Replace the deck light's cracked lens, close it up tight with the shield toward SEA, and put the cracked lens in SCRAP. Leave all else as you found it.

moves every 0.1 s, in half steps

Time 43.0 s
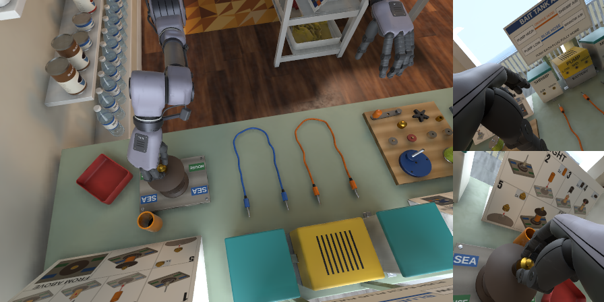C565 R450646303500600501481501402017t516531624i522562625m505563625r489540559l473538554e453608407 L589617362498592461481538590096t515512623i526395624m505394625r484394622l460398603e563604477

R498500503498388499500
R498500503498386499500
R497500501501388498500m500493498r500501499l500501498
R497500501501388498500
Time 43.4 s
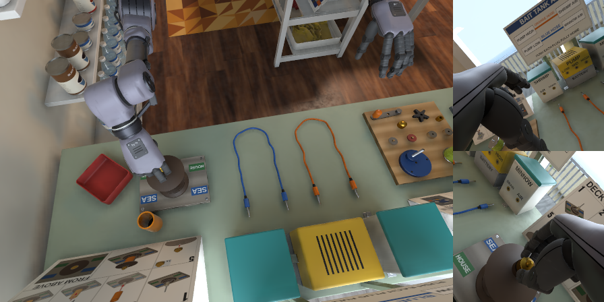C565 R449646304499600501561501421017t516530624i522562625m505563625r488541557l472539552e433605403 L589617362498592461481538590096t515512623i526395624m505394625r484394622l460398603e562604477

R497500501499386497500
R496500500499388497500t499512496r500502499l500501500
R496500500501388498500
R497500498501386498500
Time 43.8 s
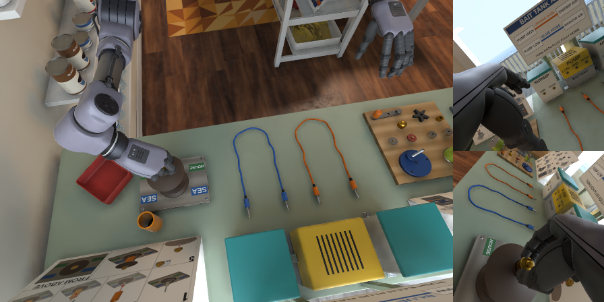C565 R449646304499600500600501492017t516530624i522562625m505563625r488543556l472540551e428596385 L589617362498592461481538590096t515512623i526395624m505394625r484394622l460398603e562604477

R497500498501386498500
R498500496502388501500t499506499i500497500m500497499
R499500497502386501500t500499500i500499500m500499500
R501498498502410501500i500500499m500500499
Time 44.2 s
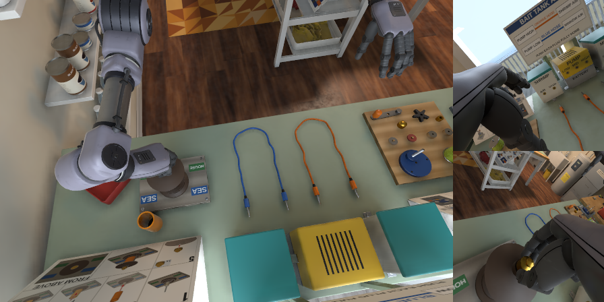C565 R449646303501600500574500567019t516529624i522563626m505564626r488543556l472540551e443581362 L589617362498592460481539590096t515512623i526395624m505394625r484394622l460398603e562604477

R503496499502458501500t500499500i500500499m500501500
Rt499500500
R500498500499498502500t499500500i500501500m500502500
R500500500t500497500i500504500m500504500
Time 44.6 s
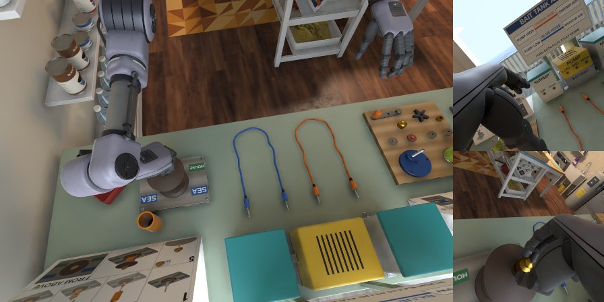C565 R449646303500600500566500575023t515527624i522564625m505565625r488543556l472540551e447576358 L589617362498592461481538590096t515512623i526395624m505394625r484394622l460398603e562604477

Rm500503500
Ri500502500
R498500499500526500500i500502500m500502500r500498504l500498503
R498502499500570500500t499500500m500501500r500499505l500499504
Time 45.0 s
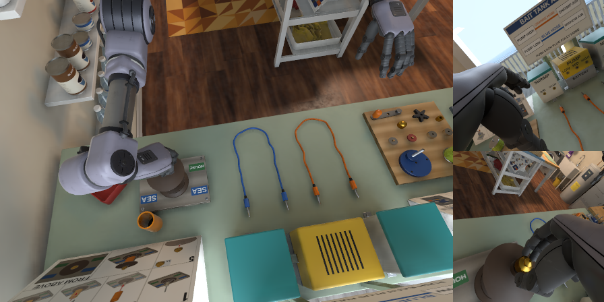C565 R449646303499600500576501565029t516525624i522568625m505569625r488542558l472539553e446578359 L589617362498592460481538590096t515512623i526395624m505394625r484394622l460398603e562604477

R498502503500600500500m500501500r500499505l500499504
R500500504501612498500r500499505l500499505
R502500504499614497500r500499505
R503500502499612497500r500498504l500499503
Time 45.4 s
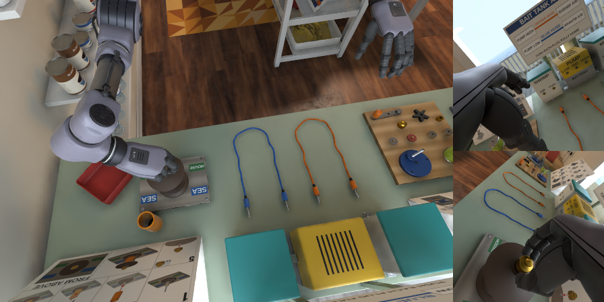C565 R449646304498600501599502489029t515525624i522569625m505569625r489541564l473538558e431594380 L588617362498592461481538590096t515512623i526395624m505394625r484394622l460398603e563604477

R503500502499612497500
R502500501498614499500
R502502501497612498500
R503500499497612498500
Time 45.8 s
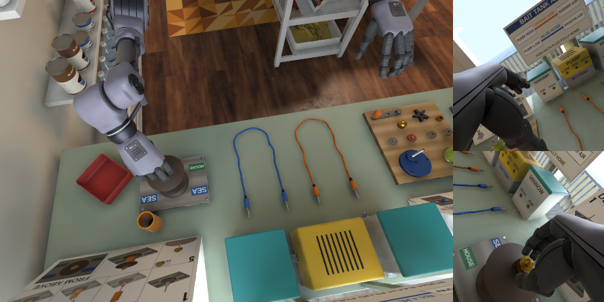C565 R449646304500600501558501418029t515525624i522569625m505569625r489540566l473538559e429603400 L589617362498592461481538590096t515512623i526395624m505394625r484394622l460398603e562604477

R503500499497612501500
R503500499499612502500
R503500499499612502500
R501500498499614502500
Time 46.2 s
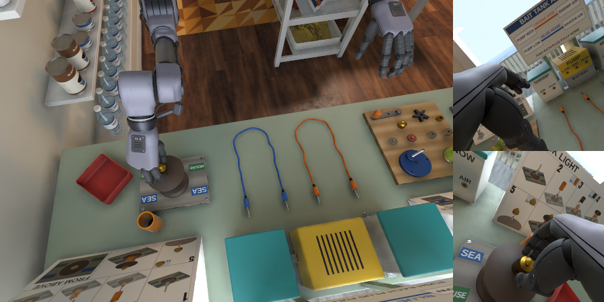C565 R449646304502600501478501402029t515525624i522569625m505569625r489540566l473538559e448608408 L589617362498592461481538590096t515512623i526395624m505394625r484394622l460398603e562604477

R501500498498614503500
R501500498500612504500
R501498498501612503500
R499498497501612503500
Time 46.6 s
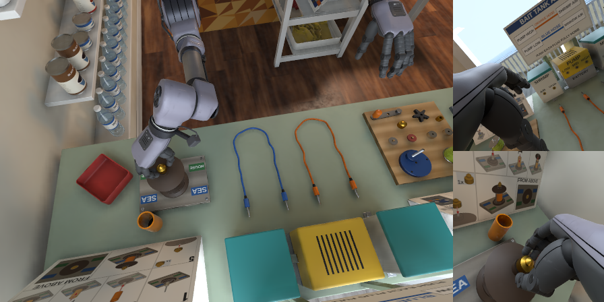C565 R449646303501600500413501451029t515525624i522569625m505569625r489540566l473538559e464605399 L589617362498592461481538590096t515512623i526395624m505394625r484394622l460398603e562604477

R499500497501612503500t500502500i500498500m500496500
R501500498502612501500t500504500i500497500m500495500
R498498499502612501500i500497500m500495500
R497496498502614501500t500504500i500496500m500495500
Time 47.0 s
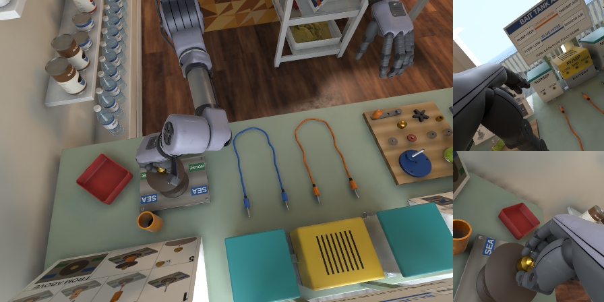C565 R449647303501600499405501532022t515528624i522566625m505565626r489540566l473538559e469594379 L589617362498592460481538590096t515512623i526395624m505394625r484394622l460398603e562604477

R499496502503588502500t500503500m500500499
R499496502503544502500t500503500i500501500m500500499
R502500501502488501500t501506498i500499499m500495498
R500500500501434498500t502513497i500495499m500492498r500500497l500500498
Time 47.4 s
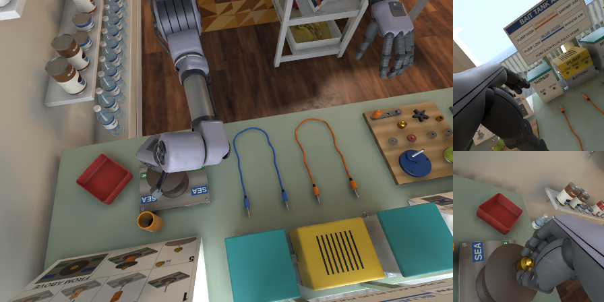C565 R449646303500600500411500546020t515530624i522565625m505564625r489540566l473538559e469587370 L589617362498592460481538590096t515512623i526395624m505394625r484394622l460398603e562604477

R501502503501404498500t502514496i499493498m500491497
R500500500500396500500t501514496i499492498r500500497l500500497
R500500500499392502500t500516495i499492498m500491497r500500497
R502500501497394501500t500517494i499492498l500500498
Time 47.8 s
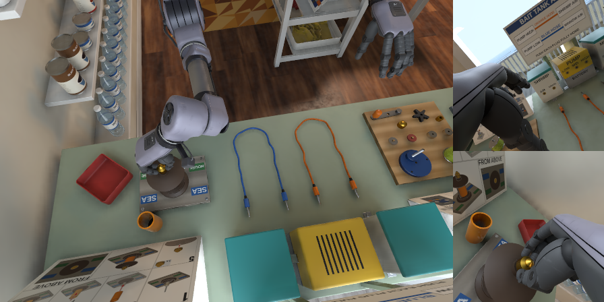C565 R449646303500600501404500471018t515531624i522564625m505563625r489540561l473538556e468600389 L589617362498592461481538590096t515512623i526395624m505394625r484394622l460398603e562604477

R502500501498392499500r500500497l500500498
R500502500498392499500m500491496r500501497l500500498
R500502500498392499500
R499500502498394499500r500501498l500501498
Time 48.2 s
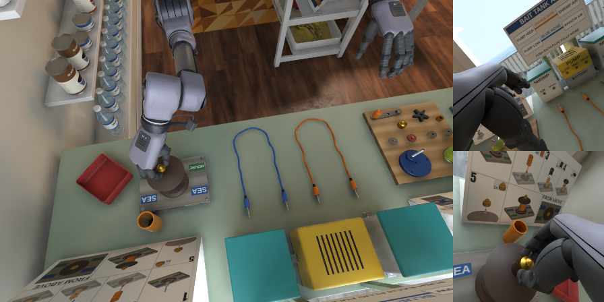C565 R449646303500600501454501411017t515531624i522564625m505562625r488541558l473538554e459607405 L589617362498592461481538590096t515512623i526395624m505394625r484394622l460398603e563604477

R499500502498394499500
R500500500498394499500
R500500500499394497500r500501499l500501499
R499500502501392498500
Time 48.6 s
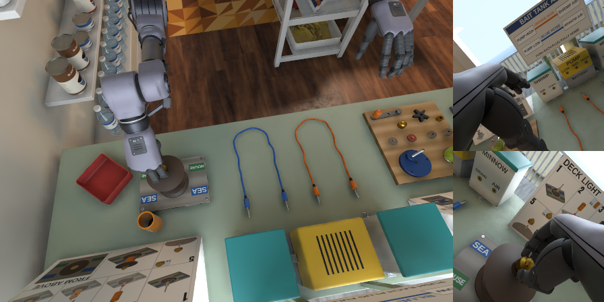C565 R449646304499600500532500405017t515531624i522564625m505562625r488542557l472539552e441607407 L588617362498592461481538590096t515512623i526395624m505394625r484394622l460398603e563604477

R499500502501392498500
R500502500501394498500
R500498500500418496500
R499494502500462496500
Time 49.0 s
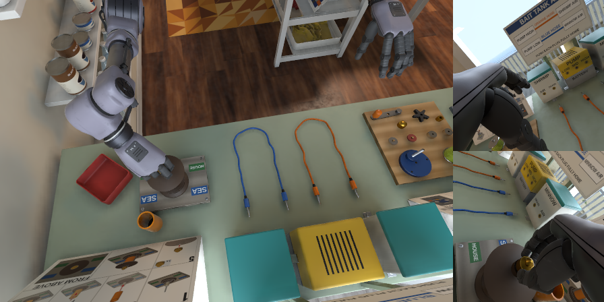C565 R449646304500600500583500445017t515531624i522564625m505562625r488542556l472539552e427601396 L588617362498592460481538590096t515512623i526395624m505394625r484394622l460398603e562604477

R500494500501490498500
hold
hold
hold
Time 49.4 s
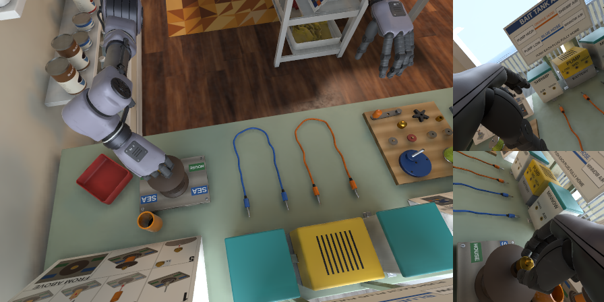C565 R449645304500600500584500446017t515531624i522564625m505562625r488542556l472539552e427600395 L589617362498592461481538590096t515512623i526395624m505394625r484394622l460398603e562604477

R500482504
R501466510500502500500
R504470524500514500500
R506484539501528498500
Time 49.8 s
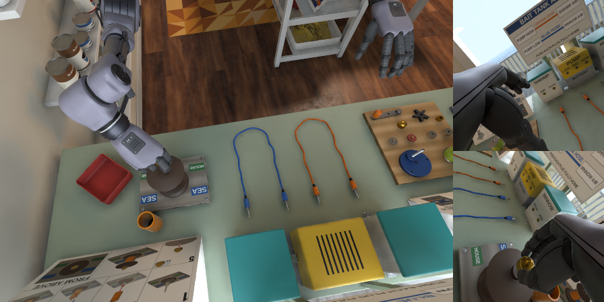C565 R450640307500600500580500440017t514531624i522564625m505562625r488542556l472539552e425601398 L589617362498592460481538590096t515512623i526395624m505394625r484394622l460398603e562604477

R509496553501534498500
R510504556500536500500
R509508558500538500500
R509508560500538500500
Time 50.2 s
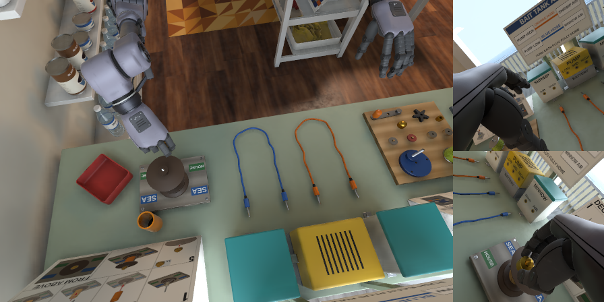C565 R452641320500600500560500420017t514531624i522564625m505562625r488542556l472539552e425605414 L589617362498592461481538590096t515512623i526395624m505394625r484394622l460398603e562604477

R509508558500536500500
R509510553500536500500
R509514553502536501500
R508520548502536501500
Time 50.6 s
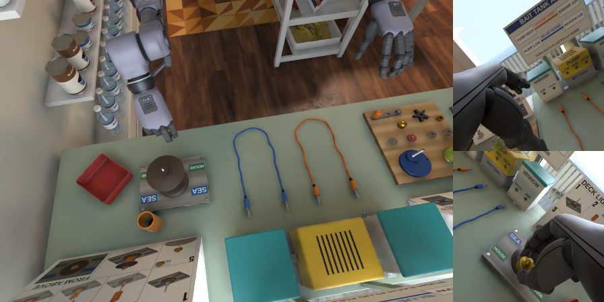C565 R454643331500600500536500407017t514531624i522564625m505562625r488542556l472539552e434608431 L589617362498592461481538590096t515512623i526395624m505394625r484394622l460398603e562604477

R507528542500536500500
R506542539500534500500
R506566532500532500500
R504590524500528500500
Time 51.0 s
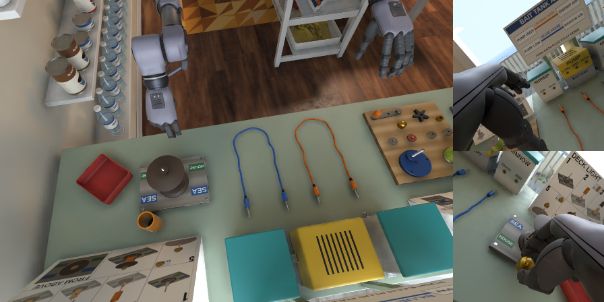C565 R455655339501600500512500401017t514531624i522564625m505562625r488542556l472539552e447608443 L589617362498592461481538590096t515512623i526395624m505394625r484394622l460398603e562604477

R502602511501524503500
R501602503499522502500
R501586498499518502500
R500566500500514500500
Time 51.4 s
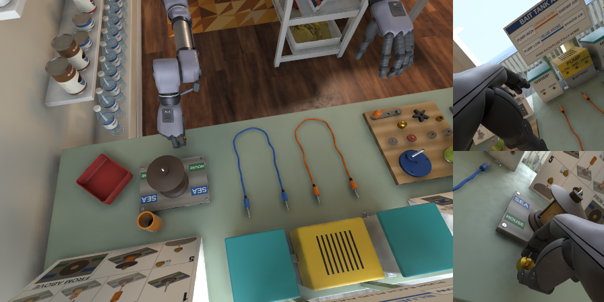C565 R455675340500600500496500400017t514531624i522564625m505562625r488542556l472539552e452608443 L589617362498592461481538590096t515512623i526395624m505394625r484394622l460398603e562604477

R501546498
R499532502t501512496i500494498m500493497r500501499l500501499
R497516501t500504499i500498499m500498499r500501500
Rt500499500i500501500m500501500r500499500l500499500
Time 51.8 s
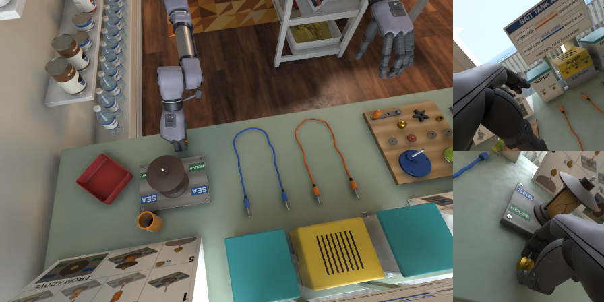C565 R455681340501600500495500400019t514530624i522564625m505563625r488543556l472540551e453608441 L589617362498592461481538590096t515512623i526395624m505394625r484394622l460398603e562604477

Rr500499501l500499501
Ri500501500m500501500
Rt500500499i500501500m500501500
Rt500498500i500503500m500503500
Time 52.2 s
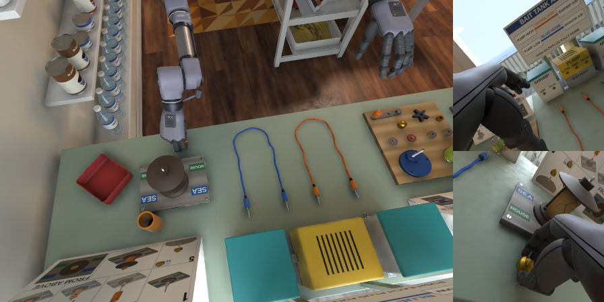C565 R455680340500600500495500400022t514528623i522566625m505565625r488542557l472539552e453608441 L589617362498592461481538590096t515512623i526395624m505394625r484394622l460398603e562604477

Rt500497500i500503500m500503500
hold
Rm500502500r500499504l500499503
Rm500502500r500499505l500499505
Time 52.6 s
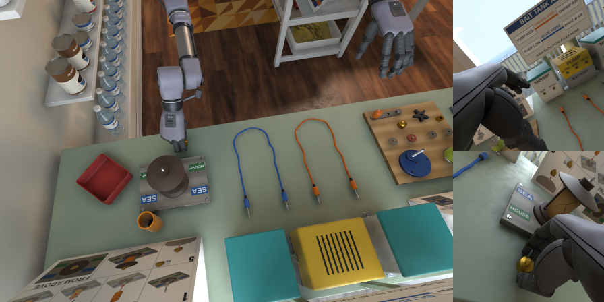C565 R455680340500600500495500400028t514526624i522569625m505568625r488541559l473539554e453608441 L589617362498592461481538590096t515512623i526395624m505394625r484394622l460398603e562604477

Rt501499500r500498506
Ri500501500r500499505l500499504
Rr500500504l500499503
hold
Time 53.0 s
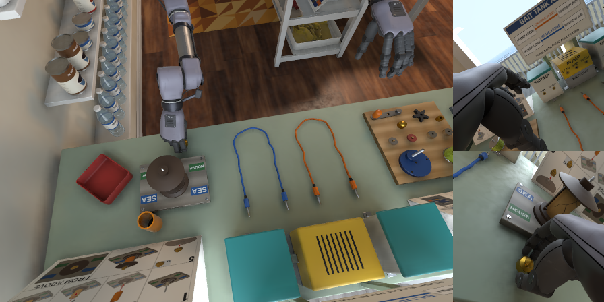C565 R455680340500600500495500400029t515525624i522569625m505569625r489540565l473537559e453608441 L589617362498592461481538590096t515512623i526395624m505394625r484394622l460398603e562604477

R500496500t500497500i500503500m500503500
R501478498t500493501i501506501m500506501
R500454500m500506500
R500426500i500503500
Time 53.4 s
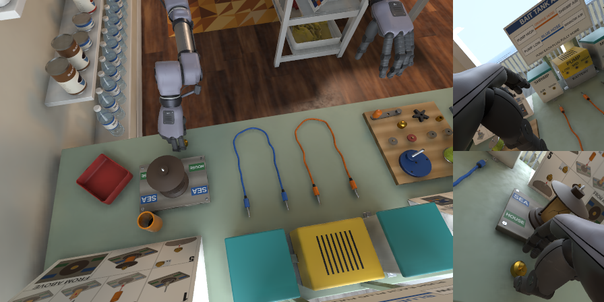C565 R455673340500600500495500400041t515519624i523575626m505575625r489540566l473537559e453608443 L589617362498592461481538590096t515512623i526395624m505394625r484394622l460398603e562604477

R500406500
R501398498
R500396496
R499402483500502500500
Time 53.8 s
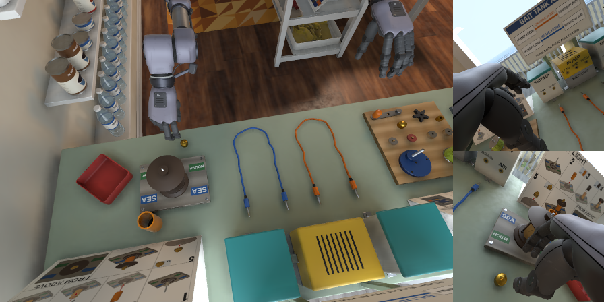C565 R455651339500600500494500400042t515518625i523575625m505576625r489540566l473537559e454608445 L589617362498592461481538590096t515512623i526395624m505394625r484394622l460398603e562604477

R496416465500504500500
R493438436502514501500
R488460414502522501500
R488478400500524500500
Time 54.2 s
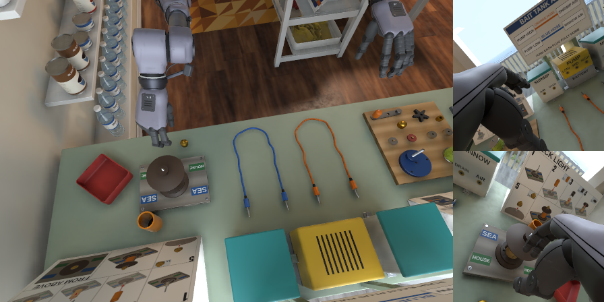C565 R453639324500600500483500402042t515518625i523575625m505576625r489540566l473537559e455610430 L589617362498592460481538590096t515512623i526395624m505394625r484394622l460398603e562604477

R485492400500524500500
R487502409500522500500
R489508420499520502500
R494528446499512502500
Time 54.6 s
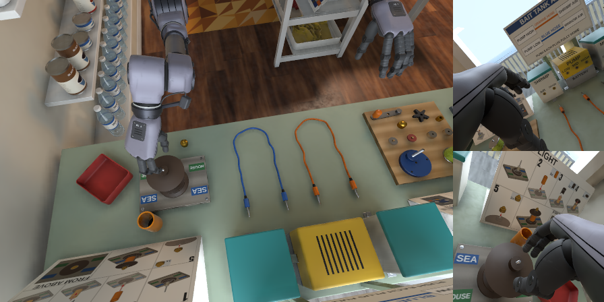C565 R450640306500600500468500405042t515518625i523575625m505576625r489540566l473537559e455608410 L589617362498592460481538590096t515512623i526395624m505394625r484394622l460398603e562604477

R497546472t500503500i500499500m500499500
R499548490t500504500i500496500m500496500
R500538500t500508499i500497500m500497500
R501524503t500502500i500499500m500499500
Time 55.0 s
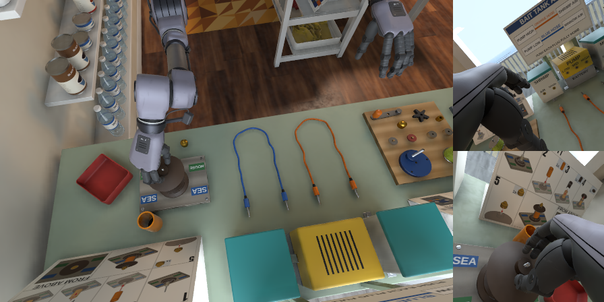C565 R450649303500600500467500406034t515524624i523572625m505573625r489540566l473537559e454608407 L589617362498592461481538590096t515512623i526395624m505394625r484394622l460398603e562604477

Rt500501500i500499500m500499500
R500500500500502500500t500498500
Rt500501500
Rt500504500i500496500m500496500
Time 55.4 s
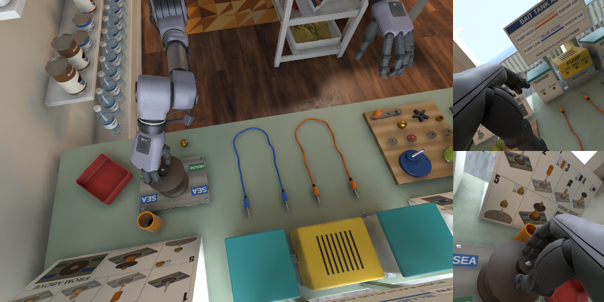C565 R450650303500600500466500406033t515524624i523571625m505572625r489540566l473537559e455608408 L589617362498592461481538590096t515512623i526395624m505394625r484394622l460398603e562604477

Ri500496500m500496500
Rt500504500i500496500m500495500
Rt500504500i500496500m500496500
Rt500504500i500496500m500496500
Rt500499500i500495500m500500501
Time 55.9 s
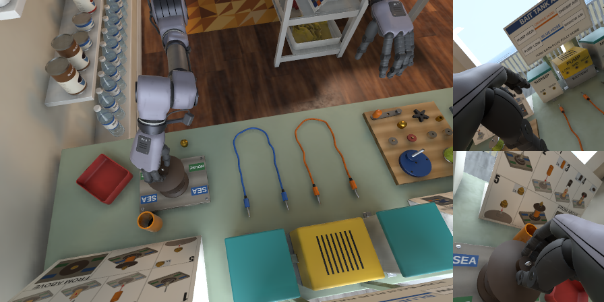C565 R450650303500600500466500406023t515528625i522566626m505566625r489540566l473537559e455608408 L589617362498592461481538590096t515512623i526395624m505394625r484394622l460398603e562604477

Rt501508498i500496499m500496499
Rt502518494i499493497m500492496r500500497l500500498
Rt502519494
Ri499493498m500493497r500500497l500500497
